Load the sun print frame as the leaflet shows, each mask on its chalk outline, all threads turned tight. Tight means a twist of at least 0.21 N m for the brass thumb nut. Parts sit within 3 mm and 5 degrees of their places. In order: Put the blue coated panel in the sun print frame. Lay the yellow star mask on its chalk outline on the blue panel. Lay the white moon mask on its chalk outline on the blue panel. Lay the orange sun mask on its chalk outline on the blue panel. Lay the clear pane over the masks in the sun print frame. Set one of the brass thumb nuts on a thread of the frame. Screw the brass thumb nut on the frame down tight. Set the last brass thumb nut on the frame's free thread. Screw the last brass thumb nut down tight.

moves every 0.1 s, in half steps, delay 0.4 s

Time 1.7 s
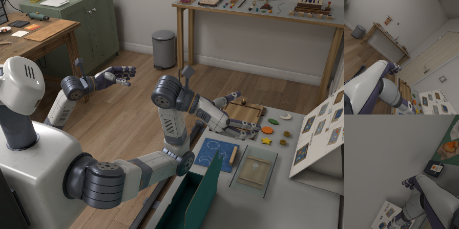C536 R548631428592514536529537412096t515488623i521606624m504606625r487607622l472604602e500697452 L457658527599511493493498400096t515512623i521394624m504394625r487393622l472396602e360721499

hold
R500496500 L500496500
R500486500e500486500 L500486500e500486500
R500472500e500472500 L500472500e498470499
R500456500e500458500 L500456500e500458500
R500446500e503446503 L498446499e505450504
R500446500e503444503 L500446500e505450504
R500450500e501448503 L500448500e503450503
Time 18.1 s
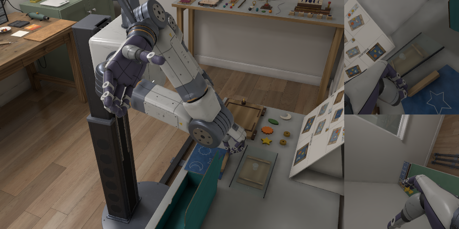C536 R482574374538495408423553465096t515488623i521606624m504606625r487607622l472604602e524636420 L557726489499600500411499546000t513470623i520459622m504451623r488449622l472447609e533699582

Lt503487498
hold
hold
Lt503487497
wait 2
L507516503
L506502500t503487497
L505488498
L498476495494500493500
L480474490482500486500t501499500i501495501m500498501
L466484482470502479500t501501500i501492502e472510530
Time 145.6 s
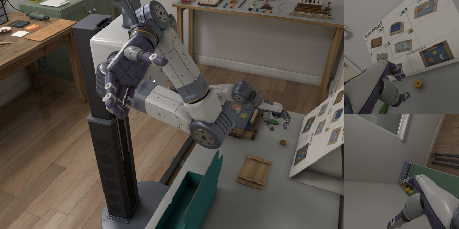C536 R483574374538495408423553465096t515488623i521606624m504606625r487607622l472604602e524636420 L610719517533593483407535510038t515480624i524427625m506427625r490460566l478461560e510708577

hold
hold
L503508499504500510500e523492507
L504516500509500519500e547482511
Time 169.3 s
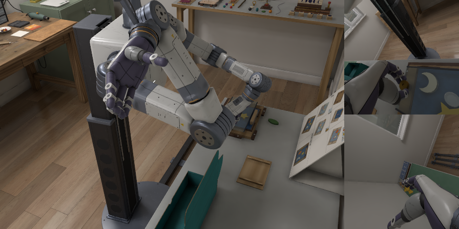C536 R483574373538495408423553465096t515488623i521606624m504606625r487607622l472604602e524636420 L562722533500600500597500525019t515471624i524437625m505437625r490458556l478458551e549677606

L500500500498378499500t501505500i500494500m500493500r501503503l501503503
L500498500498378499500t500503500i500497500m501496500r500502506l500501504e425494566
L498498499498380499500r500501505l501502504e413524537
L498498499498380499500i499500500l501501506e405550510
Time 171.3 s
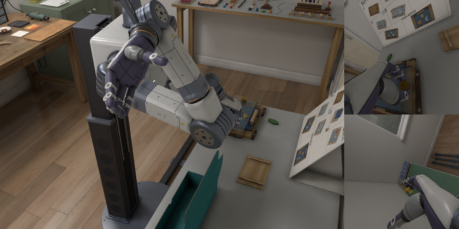C536 R483574374538495408423553465096t515488623i521606624m504606625r487607622l472604602e524636420 L562722533500600500400500497025t515475624i523435625m506435625r490460566l478461559e494707596

L500500500498604499500t501486496i499507498r500500497l500500498
L500500500498606499500t500483495i499508498m499508497r500500497l500500498
L500500500499606502500r500500497l500500498
L500500500499606502500l500499498
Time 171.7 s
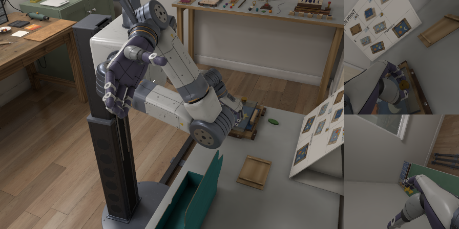C536 R483574374538495408423553465096t515488623i521606624m504606625r487607622l472604602e524636420 L562722533500600501410500544020t516472624i523436625m506437625r490460563l479460557e500701610

L500500500499606502500r500499497l500499498e575450507
L500500500499606502500t500483495l500499498
L500500500499606502500
L500500500500606500500
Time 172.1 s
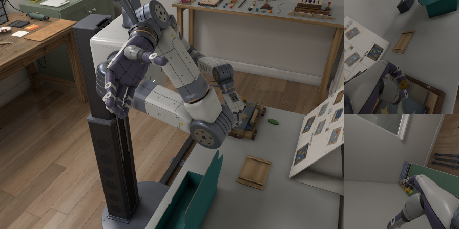C536 R483574374538495408423553465096t515488623i521606624m504606625r487607622l472604602e524636420 L562722533500600501462499592019t516471624i523436625m506437625r490460559l479460554e516684628

L500500500500608500500t499484495i499509497r500499499l500499499
L500500500500608500500
L500500500500606500500
L500500500502604501500r499498499
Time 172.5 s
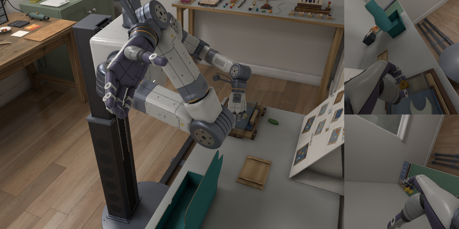C536 R483574374538495408423553465096t515488623i521606624m504606625r487607622l472604602e524636420 L562722533500600500533500595019t516471624i523435625m506437625r490459557l478459552e531677626

L500498500502578501500
Lt500485496i499508498m500508497
L500500500500476500500t500493498i500503499m500503499r500501500
L500500500500424500500t500501500i500499500m500499500
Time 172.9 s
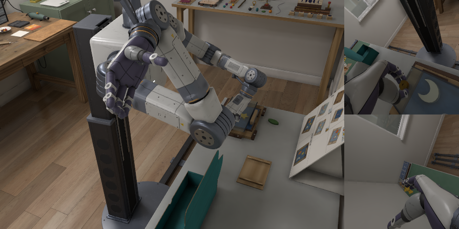C536 R483574374538495408423553465096t515488623i521606624m504606625r487607622l472604602e524636420 L562722533501600499588500548019t515471624i523436625m506437625r490458556l478458551e543677613

L500500500500390500500t500503500i500497500m500497500
L500500500498380499500t500504500i500495500m500496500
L499500502498376499500t501505500i500494500m500493500r500501503l500501501
L499500502498378499500i500496500r500501504l501502504e423492574
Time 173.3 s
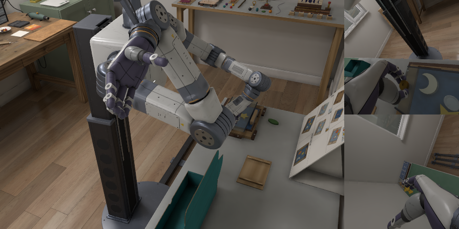C536 R483574374538495408423553465096t515488623i521606624m504606625r487607622l472604602e524636420 L562722533500600500593500537020t515471624i524436625m506437625r490458556l478458551e548677607

L500498500498380499500r500501508l501503504
L498498499498382499500m501499500l500501504e427514535
L499498497498382499500l500500503
L499500497498380499500r500500502l500500503e411572474
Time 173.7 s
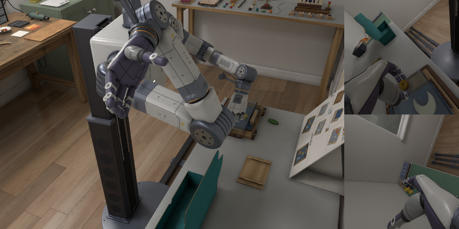C536 R483574374538495408423553465096t515488623i521606624m504606625r487607622l472604602e524636420 L562722533500600501536499593031t515476624i524430625m506431625r490459557l478458552e535677622

L501500498499380497500r500500502
L500500500501376498500m500501500l501501502
L500498500501376498500t500496500i500504500m500505500
L500498500501376498500
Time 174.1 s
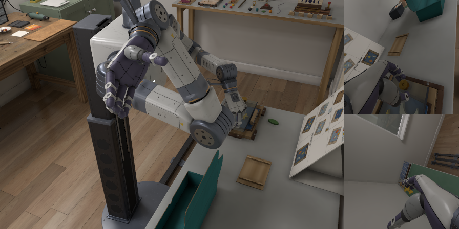C536 R483574374538495408423553465096t515488623i521606624m504606625r487607622l472604602e524636420 L562722533499600500458500591034t515478624i523429625m506428625r490460564l478460557e521679630

L498498499503406499500m500505500l500500501
L498500499502450501500t500497500i500504500m500505500
L500500500t500497500m500505500
Lt500497500i500504500m500501500
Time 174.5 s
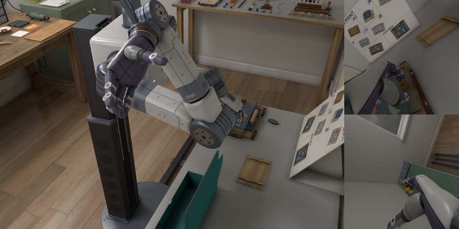C536 R483574374538495408423553465096t515488623i521606624m504606625r487607622l472604602e524636420 L562722533500600499404500530030t515476624i523431625m507431625r490460566l479461559e503698614

Lt500501500i500504500
L500502500500510500500t499500500i500499500m500501499
L500502500500550500500t500493498i500502499m499506498r500500499l501500499
L500502500503592499500t501487497i499504499m499508498r500500497l501500497e548440618
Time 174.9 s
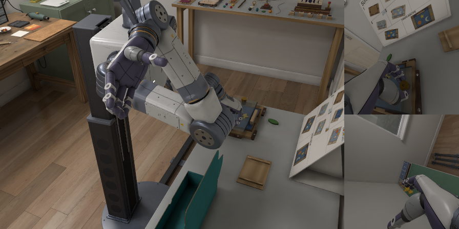C536 R483574374538495408423553465096t515488623i521606624m504606625r487607622l472604602e524636420 L562722533500600499400500498023t515473624i523435625m507436626r490460566l478461560e497706598

L499500502501616498500t501486497i499506499m500508498
L501498503500622500500t500485496i499506498m500508497r500500497
L502498501499622502500t499484496i499507498r500500497l501499497
L502500501499622502500t499483495m499509496e595398568
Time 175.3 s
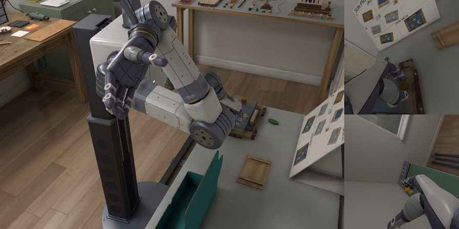C536 R483575373538495408423553465096t515488623i521606624m504606625r487607622l472604602e524636420 L562722533500600500402500519021t516473624i524436625m506436625r490460566l479461559e498705603

L502498501497618501500r500500497
L501498503497616501500t499483495r500499497l500500498e576452499
L504500502499618502500
L503500499499622502500t498484495r500499497l500500498
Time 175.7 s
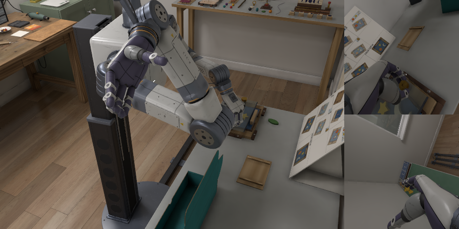C536 R483574374538495408423553465096t515488623i521606624m504606625r487607622l472604602e524636420 L562722533500600501447499585019t517471624i523437625m506437625r490460562l479460556e514686626

L503498499499624502500
L503498499499624502500
L503498499500624500500r500499499l500499499
L501498498500616500500
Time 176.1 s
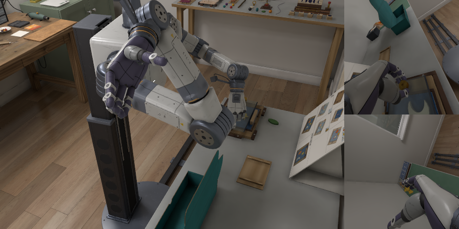C536 R483574374538495408423553465096t515488623i521606624m504606625r487607622l472604602e524636420 L562722533500600501524499597019t517471624i523437625m505437625r490459559l479460553e530675628

L501498498500578500500
L501498498500528500500t498488496i499506498m501507497
L500498500500462500500t499496499i500502499m500502499
L500498500500412500500t500501500i500499500m500499500
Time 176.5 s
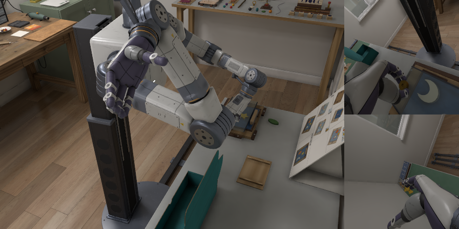C536 R483574374538495408423553465096t515488623i521606624m504606625r487607622l472604602e524636420 L562722533501600500588499547019t516471624i523437625m505437625r490458557l479459552e544676613

L500498500500386500500t501503500i500496500m499497500
L500500500500380500500t501505500i500494500m499496500
L500500500498378499500t500506500i500493500m500494499r500501502l500501504
L500500500498380499500t499504500m501495500r500502506l500501503
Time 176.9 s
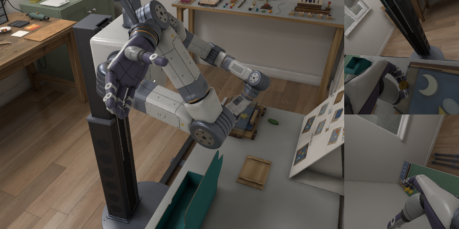C536 R483574374538495408423553465096t515488623i521606624m504606625r487607622l472604602e524636420 L562722533501600500590500543021t515472624i524437625m506436625r490458557l478459551e548676608

L498500499498382499500m501497500r500500505l500501506e422512547
L498500499498384499500r500501503e411542517
L499500497498382499500r500500502l501501504
L501500498501380498500r500500502e404584460
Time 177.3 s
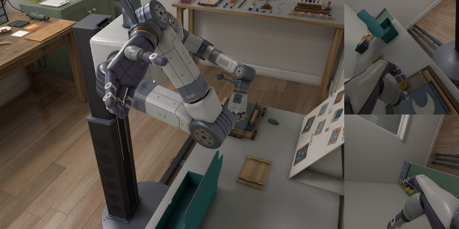C536 R483574374538495408423553465096t515488623i521606624m504606625r487607622l472604602e524636420 L562722533500600501530499595032t516477624i524430625m505430625r490459558l478460553e535675624

L500500500501378498500r500500502
L500500500501376498500t500496500i500504500m500505500r500500503l500500501
L500500500501376498500
L500500500502382501500t500496500i500504500m500505500
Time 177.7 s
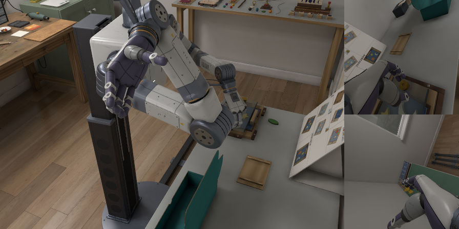C536 R483574374538495408423553465096t515488623i521606624m504606625r487607622l472604602e524636420 L562722533500600500452500588035t515478624i524428625m506428625r490460563l479461558e519681629

L498500499502418501500t500497500i500504500m500505500
Lt500497500i500504500m500505500
Lt500497500i500504500m500505500
Lt500496500i500504500m500500499
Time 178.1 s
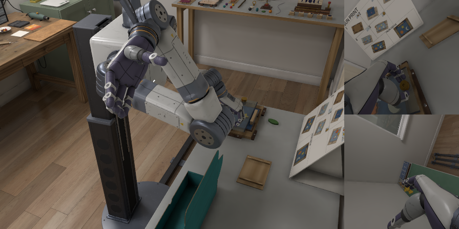C536 R483574374538495408423553465096t515488623i521606624m504606625r487607622l472604602e524636420 L562722533500600499403501523028t515475624i524432625m506433625r490460566l479461560e501700611

Lt500498500i500501500m500502499
Lt500491498i499504499m500505498r500500498l500500498
L500502500500504500500t501488496i499506498m500508497r500500497l501500497
L500502500500536500500
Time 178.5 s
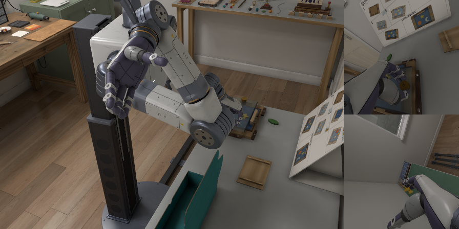C536 R483574374538495408423553465096t515488623i521606624m504606625r487607622l472604602e524636420 L562722533500600499400500498022t515473624i524435625m506436626r490460566l479461560e496706598

L500502500500574500500t501488496i499507498m500508497r500500497l501499497
L499500502500598500500t500488497r500500497e558436622
L500500500500606500500t500487497l500500498
L500500500500608500500t500485496i499507498m500508497r499500497l500500498
